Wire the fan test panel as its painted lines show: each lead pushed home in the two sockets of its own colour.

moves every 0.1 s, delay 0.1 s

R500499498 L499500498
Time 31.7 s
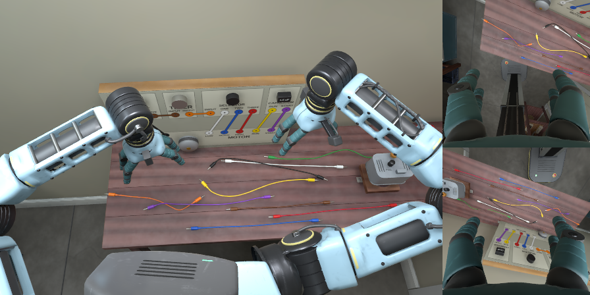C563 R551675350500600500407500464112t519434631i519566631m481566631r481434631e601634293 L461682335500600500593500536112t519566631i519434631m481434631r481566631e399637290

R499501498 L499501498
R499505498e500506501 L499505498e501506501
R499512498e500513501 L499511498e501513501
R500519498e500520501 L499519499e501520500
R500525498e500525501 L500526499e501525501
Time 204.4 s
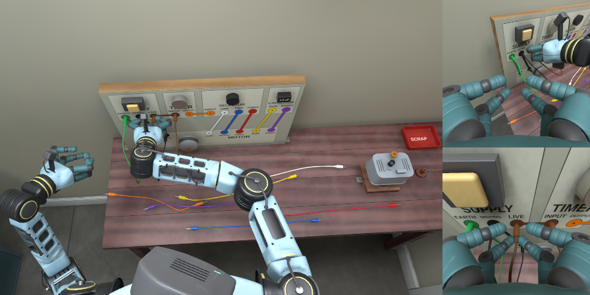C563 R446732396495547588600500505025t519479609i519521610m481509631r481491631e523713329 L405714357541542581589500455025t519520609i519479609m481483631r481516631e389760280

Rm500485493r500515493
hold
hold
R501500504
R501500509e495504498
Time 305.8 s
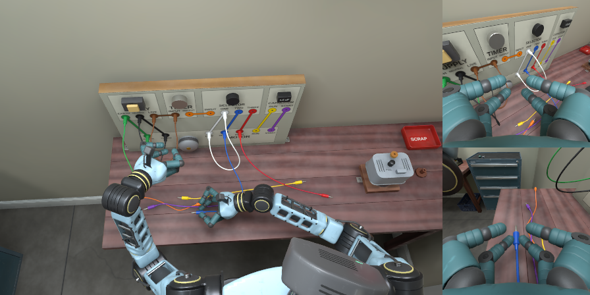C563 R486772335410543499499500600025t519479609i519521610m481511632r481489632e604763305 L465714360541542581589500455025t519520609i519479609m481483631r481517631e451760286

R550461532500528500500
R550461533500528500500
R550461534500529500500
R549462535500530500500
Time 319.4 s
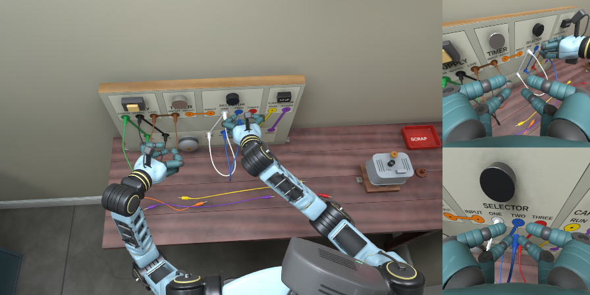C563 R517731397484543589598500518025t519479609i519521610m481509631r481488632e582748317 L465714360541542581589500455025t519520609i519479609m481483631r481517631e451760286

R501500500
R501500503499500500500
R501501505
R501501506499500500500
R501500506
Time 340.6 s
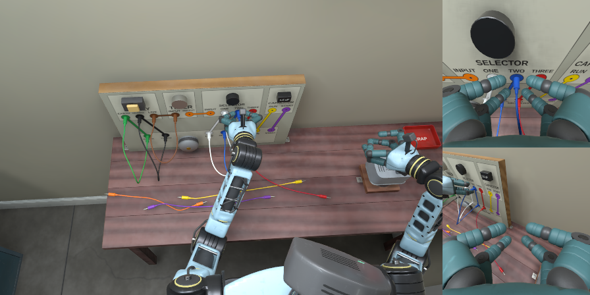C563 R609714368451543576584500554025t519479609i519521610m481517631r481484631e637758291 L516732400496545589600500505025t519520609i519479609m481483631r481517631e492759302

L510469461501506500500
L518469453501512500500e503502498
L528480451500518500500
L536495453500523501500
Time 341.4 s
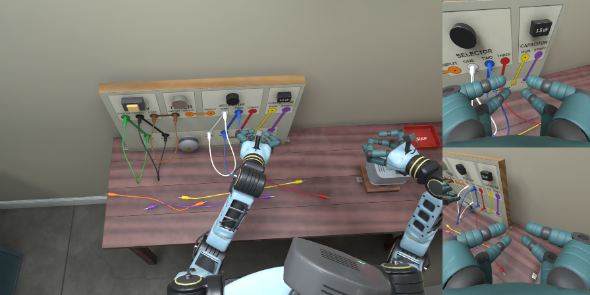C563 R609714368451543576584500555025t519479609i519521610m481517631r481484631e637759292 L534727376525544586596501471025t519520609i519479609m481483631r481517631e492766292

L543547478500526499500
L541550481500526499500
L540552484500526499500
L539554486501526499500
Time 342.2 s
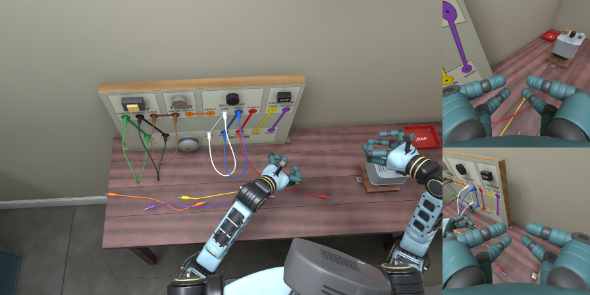C563 R609714368451543576584500554025t519479609i519521610m481517631r481484631e637759292 L560757366565544562569501427025t519520609i519479609m481483631r481517631e481771281

L529559504500528499500
L524558509500526499500
L516549512500520499500
L508538513500513499500
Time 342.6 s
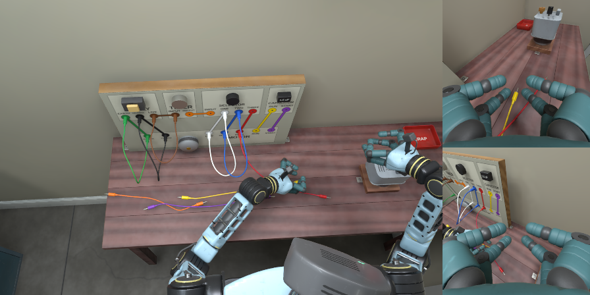C563 R609714368451543576584500554025t519479609i519521610m481517631r481484631e637759292 L571776366581543539543501410025t519520609i519479609m481483631r481517631e477768288

L503524510
L500513506
hold
hold
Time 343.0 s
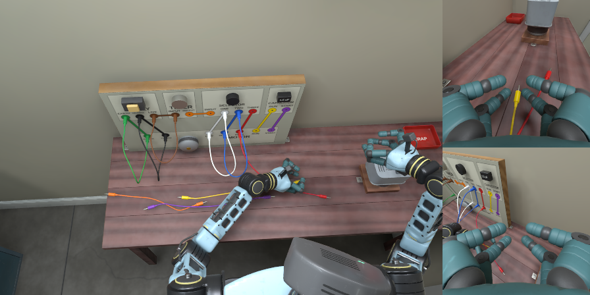C563 R609714368451543576584500554025t519479609i519521610m481517631r481484631e637759291 L574785369585542530533500406025t519520609i519479609m481483631r481517631e478765293

hold
hold
L500503498500501500500
L501508497500501499500
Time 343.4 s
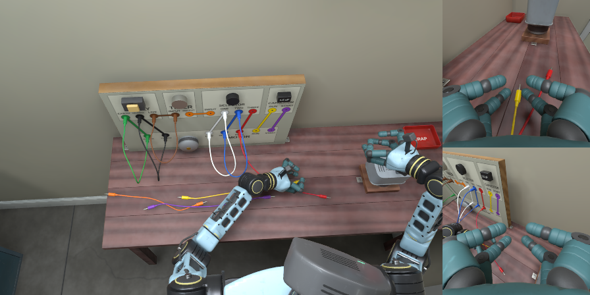C563 R609714368451543576584500554025t519479609i519521610m481517631r481484631e637759291 L574786370585543530533500405025t519520609i519479609m481483631r481517631e479765293

L501512497
L500515497
L499514498
L499511498
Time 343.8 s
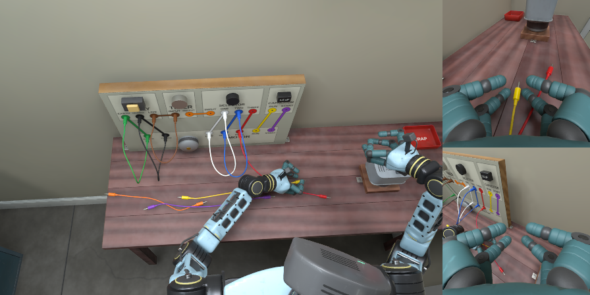C563 R609714368451543576584500554025t519479609i519521610m481517631r481484631e637759292 L574790369586542529532500405025t519520609i519479609m481483631r481517631e479766293

L499506499
hold
hold
Lm500501500
Lr500500501
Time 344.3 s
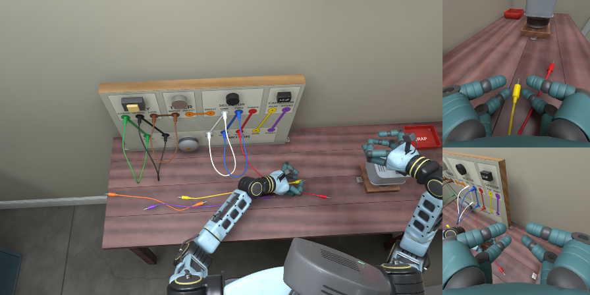C563 R609714368451543576584500554025t519479609i519521610m481517631r481484631e637759291 L574792369586542529532500405025t519520609i519479609m481484631r481517631e480766292

Lm500502500
hold
L500500499
L500499499
Lm500499500
Lr500500499
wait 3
Lm500502500r500498500
Lm500507500r500493500
hold
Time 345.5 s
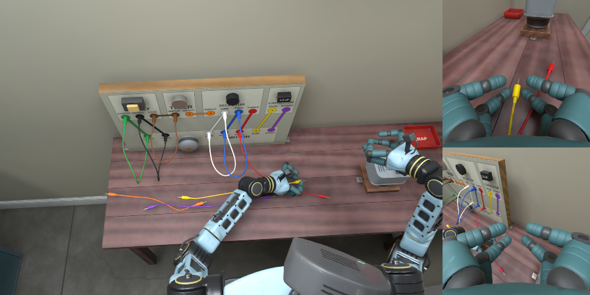C563 R609714368451543576584500554025t519479609i519521610m481517631r481484631e637759292 L574792369586542529532500405025t519520609i519479609m481484631r481516631e480766292

hold
Lm500505499r500495500
Lm500508498r500492499
Lm500511498r500491499
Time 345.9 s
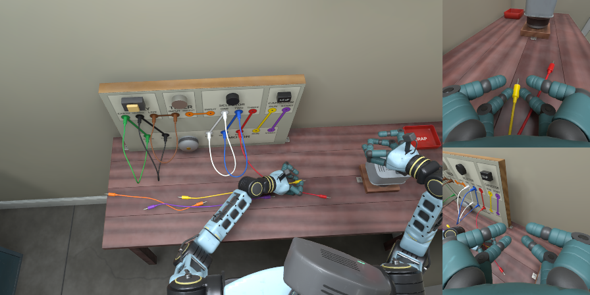C563 R609714368451543576584500554025t519479609i519521610m481517631r481484631e637759292 L574792369586542529532500405025t519520609i519479609m481488632r481512632e480766292

Lm500512497r500489498
Lm500513495r500488496
Lm500514494r500486494
hold
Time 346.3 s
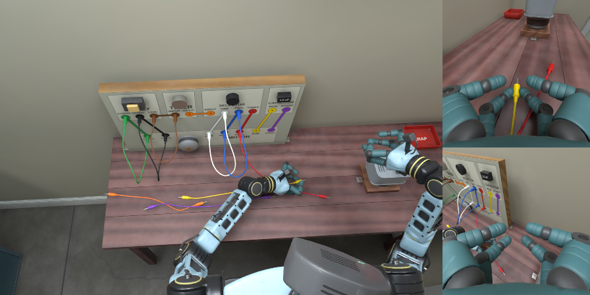C563 R609714368451543576584500554025t519479609i519521610m481517631r481484631e637759291 L574792369586542529532500405025t519520609i519479609m481489633r481512633e480766292

hold
Le498498503
Le493496507
Le488493511
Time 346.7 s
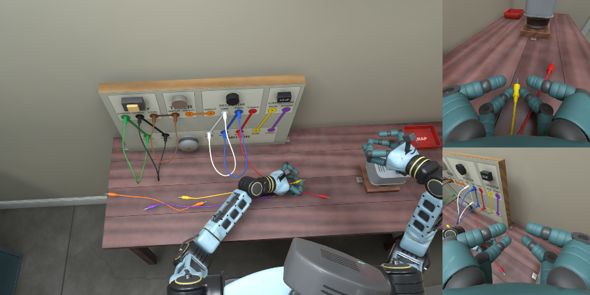C563 R609714368451543576584500554025t519479609i519521610m481517631r481484631e637759291 L574792369586542529532500405025t519520609i519479609m481489633r481512633e480766292

L501491494500498500500
L505478486500496500500
L509468487500491500500
L513464495500486500500
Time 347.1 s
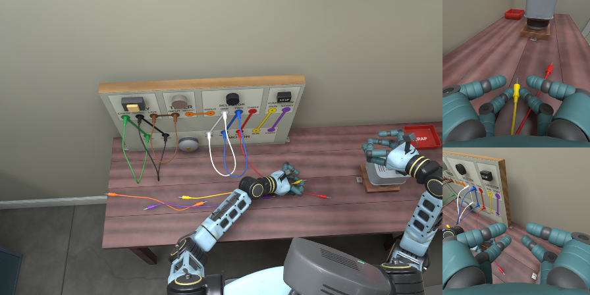C563 R609714368451543576584500554025t519479609i519521610m481517631r481484631e637759292 L575789367585542531534500406025t519520609i519479609m481489633r481512633e476765293

L512466510500480500500
L510471522500477499500
L504476531500476499500
L498480535500476499500
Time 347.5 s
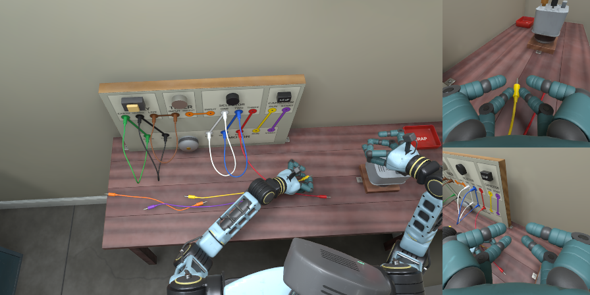C563 R609714368451543576584500554025t519479609i519521610m481517631r481484631e637759292 L578779369578543545550500413025t519520609i519479609m481489633r481512633e481767291

L492483538501475500500e535498498
L488486539501475500500e528495504
L483488538500475501500e519493510
L478488537500476500500e512491514
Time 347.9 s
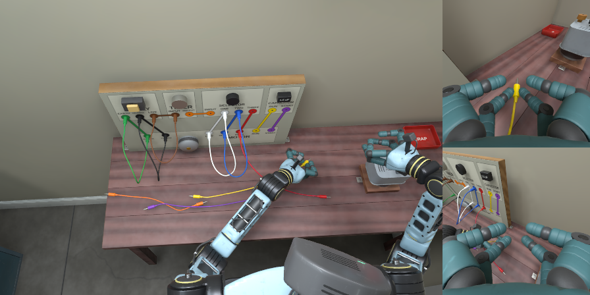C563 R609714368451543576584500554025t519479609i519521610m481517631r481484631e637759292 L577774382564542564571500429025t519520609i519479609m481489633r481512633e492767290

L473488534500476500500e507491515
L469488531500475500500e508492511
L465488527500475501500e506494509
L461489522500475501500e503495507
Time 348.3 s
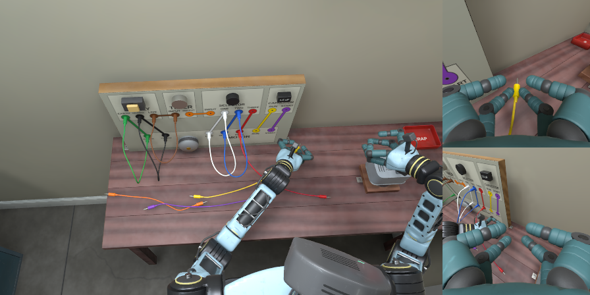C563 R609714368451543576584500554025t519479609i519521610m481517631r481484631e637759292 L569770393545543578587499450025t519520609i519479609m481489633r481512633e495764294

L456490516500476501500e501498503
L452490509500476500500e501501497
L448491500499476500500e501505491
L445491492498475500500e500507487
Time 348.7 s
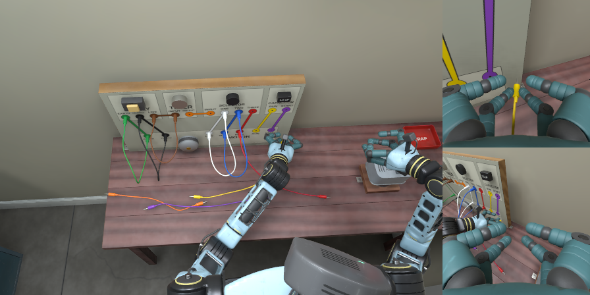C563 R609714368451543576584500554025t519479609i519521610m481517631r481484631e637759292 L554767400521543588597500477025t519520609i519479609m481489633r481512633e495764294

L449492490498478501500
L456494491498482501500
L467496494499487501500
L478498498499491501500
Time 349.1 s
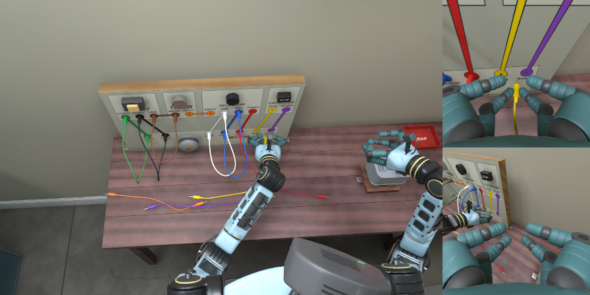C563 R609714368451543576584500555025t519479609i519521610m481517631r481484631e637759292 L540764398502545589600499498025t519520609i519479609m481489633r481512633e495766291

hold
L494500500
L497500500500499500500
hold
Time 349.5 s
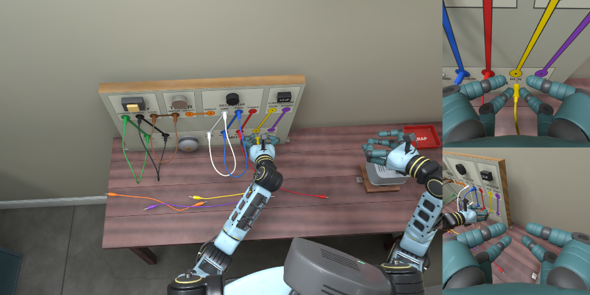C563 R609714368451543576584500554025t519479609i519521610m481517631r481484631e637759292 L534764398495546589600500505025t519520609i519479609m481489632r481512633e495766290

hold
hold
L499499500499498500500
L499499503498496500500e502495509
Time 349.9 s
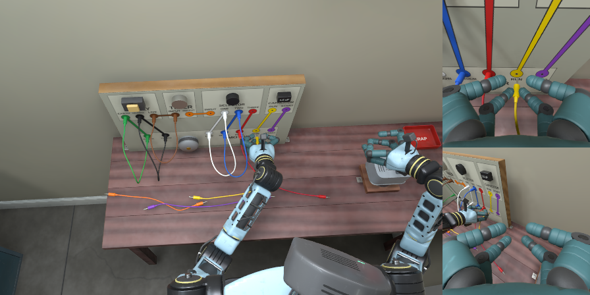C563 R609714368451543576584500554025t519479609i519521610m481517631r481484631e637759292 L534764398495546589600500506025t519520609i519479609m481489632r481512633e495766291

L498499505498494500500
L498498506498495500500e500493514
L498499505e497494512
L498498505e496495510
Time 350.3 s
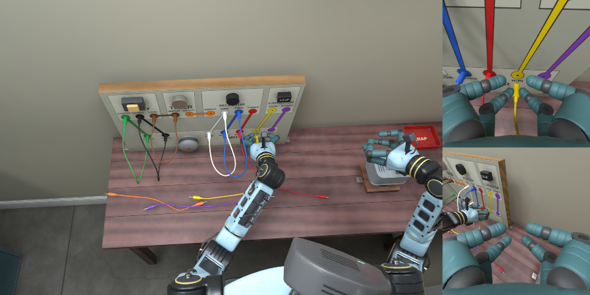C563 R609714368451543576584500554025t519479609i519521610m481517631r481484631e637759292 L534764399490547588599500511025t519520609i519479609m481489632r481512633e496764293

L499499504e497496507
L499499504
L499499505
L499499506
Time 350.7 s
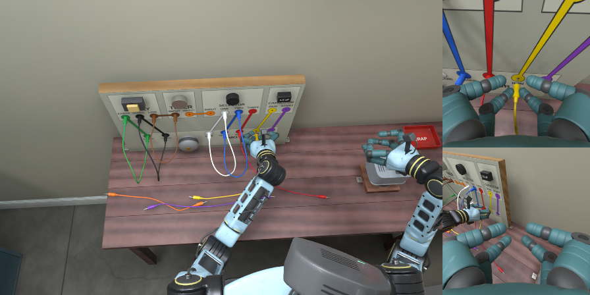C563 R609714368451543576584500554025t519479609i519521610m481517631r481484631e637759292 L534764401489548587599500512025t519520609i519479609m481489632r481512633e495763296

L498500507
L498500507
L498500507
hold
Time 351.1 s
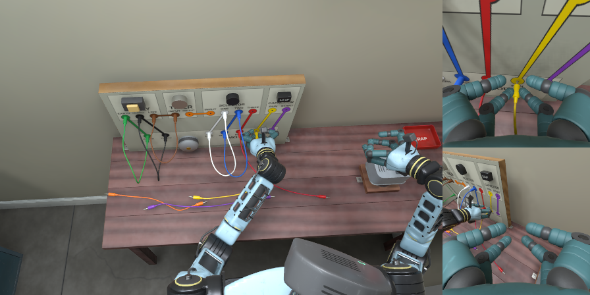C563 R609714368451543576584500554025t519479609i519521610m481517631r481484631e637759292 L534764403489548587599500512025t519520609i519479609m481489632r481512633e495762297

hold
hold
L498499502m500497500r500503500
Lm500492500r500506500
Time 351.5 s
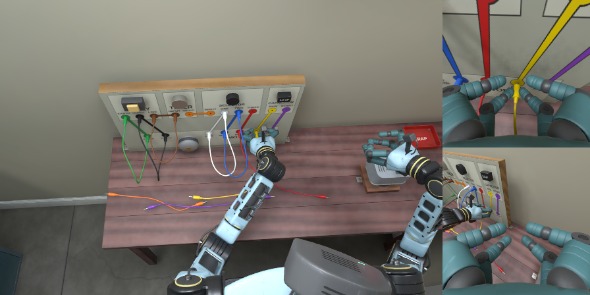C563 R609714368451543576584500554025t519479609i519521610m481517631r481484631e637759292 L534764404489548587599500512025t519520609i519479609m481490632r481512633e496762298

Lm500491500r500507500
Lr500507500
Lm500499500r500501500
Lm500501499r500498499
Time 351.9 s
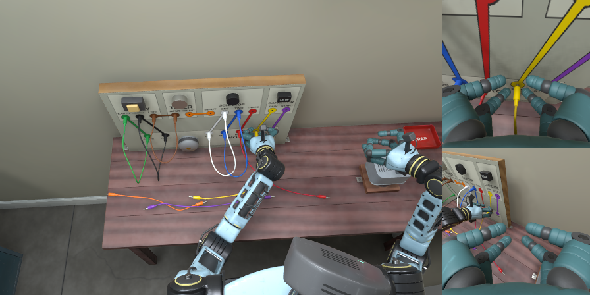C563 R609714368451543576584500554025t519479609i519521610m481517631r481484631e637759292 L533764405489548587599500512025t519520609i519479609m481482632r481518633e496761298

Lm500502499
hold
Lr500499499
hold
hold
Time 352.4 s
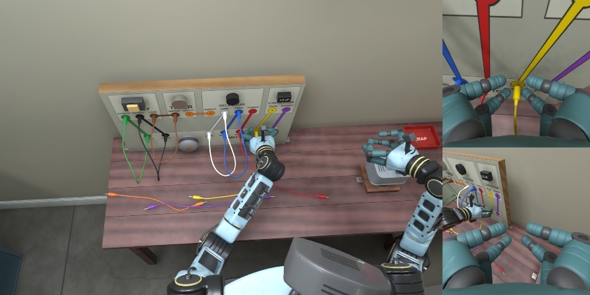C563 R609714368451543576584500554025t519479609i519521610m481517631r481484631e637759292 L533764405489548587599500512025t519520609i519479609m481483631r481516632e496761298

L500501491501504499500
L500503483502507499500
L500503483
L499502489501504500500
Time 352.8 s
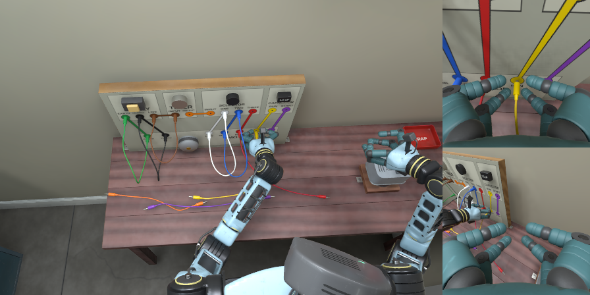C563 R609714368451543576584500555025t519479609i519521610m481517631r481484631e637759292 L534765402493547588600500508025t519520609i519479609m481483631r481516631e494763296

hold
hold
L500500499
hold
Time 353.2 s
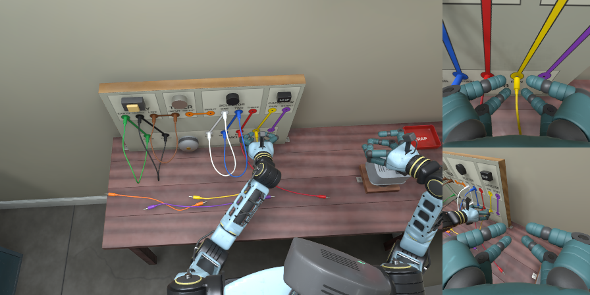C563 R609714368451543576584500554025t519479609i519521610m481517631r481484631e637759292 L534765400496547588600500505025t519520609i519479609m481483631r481516631e492765294

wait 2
Lm500511498r500489498
hold
Lm500511498r500490498
Lm500507498r500492498
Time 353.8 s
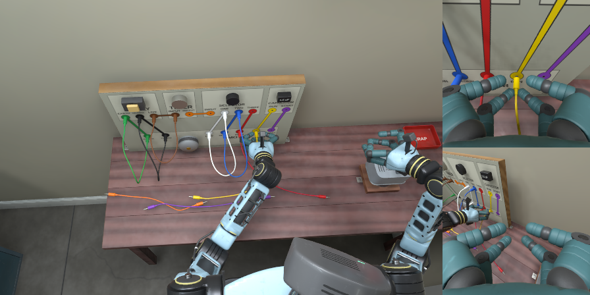C563 R609714368451543576584500554025t519479609i519521610m481517631r481484631e637759292 L534765400496547588600500505025t519520609i519479609m481490630r481510630e492765294

Lm500510497r500489496
Lm500513495r500486494
Lm500514494r500485493
Lm500515492
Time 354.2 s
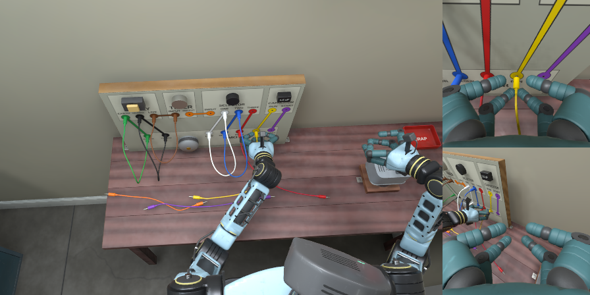C563 R609714368451543576584500554025t519479609i519521610m481517631r481484631e637759292 L534765400496547588600500505025t519520609i519479609m481491631r481509631e492765294

hold
hold
L499499505
L498498510
L498498514
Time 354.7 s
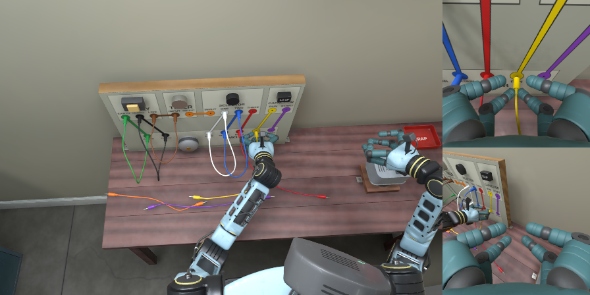C563 R609714368451543576584500554025t519479609i519521610m481517631r481484631e637759292 L534765400496547588600500505025t519520609i519479609m481492630r481509631e492764294

L497499517m500505498r500495498
L497500517m500509497r500492496
L496500517m500511497r500488495
Lm500510498r500488496
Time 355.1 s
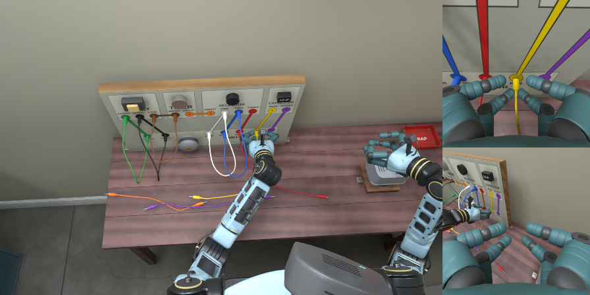C563 R609714367451542576584500554025t519479609i519521610m481517631r481484631e637759292 L534765402496548588600500505025t519520609i519479609m481491629r481509630e493763296

Lm500509499r500490497
Lm500508499r500491498
hold
L497499507m500508497r500492498
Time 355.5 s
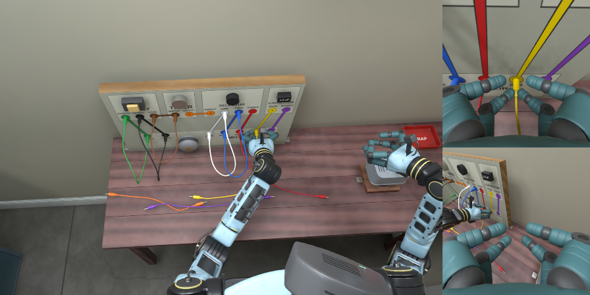C563 R610714367451542576584500554025t519479609i519521610m481517631r481484631e637759292 L534765403496549587600500505025t519520609i519479609m481491630r481509630e494763297

L498499502m500511496r500490498
L498499499m500514494
L498499496m500514493r500489497
L498499496m500515492r500487495e496502498
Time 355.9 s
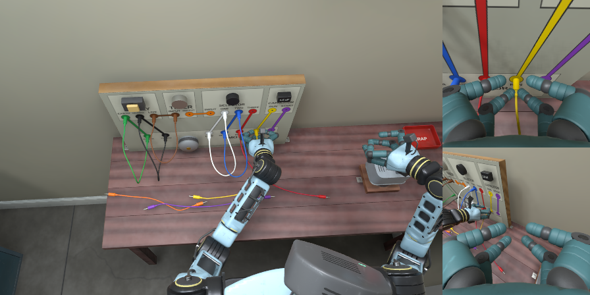C563 R609714368451543576584500554025t519479609i519521610m481517631r481484631e637759292 L534765402496548588600500505025t519520609i519479609m481491631r481509631e493763296

Lr500485493
hold
hold
hold
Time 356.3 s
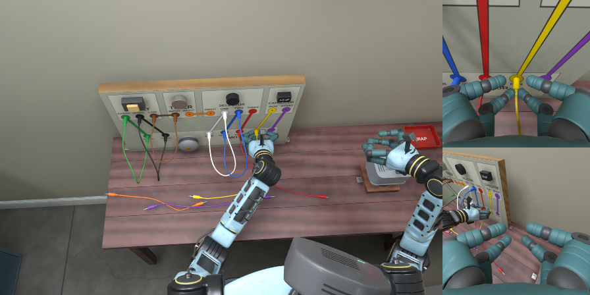C563 R609714368451543576584500554025t519479609i519521610m481517631r481484631e637759292 L534765402496547588600500505025t519520609i519479609m481492630r481509631e492764295

hold
Lm500491500r500508500
Lm500493499r500507499
Lr500507499
Lm500493500r500507499
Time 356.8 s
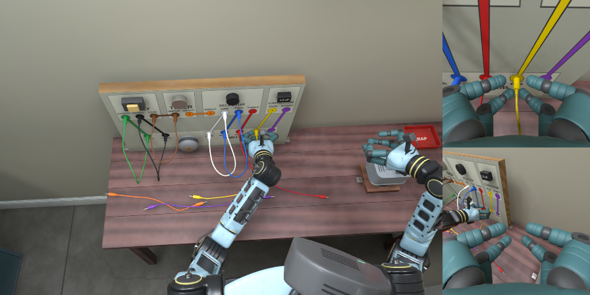C563 R609714368451543576584500554025t519479609i519521610m481517631r481484631e637759292 L534765402496547588600500505025t519520609i519479609m481488630r481513631e492764295

L500499499m500496501r500503500
Lm500498501r500501501
Lm500500501r500499501
Lm500501501
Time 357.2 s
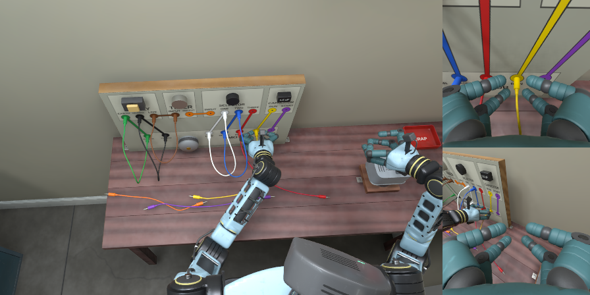C563 R609714368451543576584500554025t519479609i519521610m481517631r481484631e637759292 L534765402495547588600500505025t519520609i519479609m481482630r481518631e492764295

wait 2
L505488492500502500500
L513479484500506500500
L527476477501512500500
L540480474501519500500e499501498
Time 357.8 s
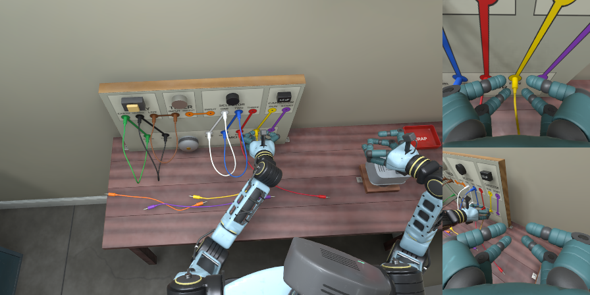C563 R609714368451543576584500554025t519479609i519521610m481517631r481484631e637759292 L535762400497547588600500503025t519520609i519479609m481483631r481517631e493764295

L549489474501524500500e496501498
L554497474501528500500e494501499
L555504474500531499500e492501500
L555508474500533499500e490500503
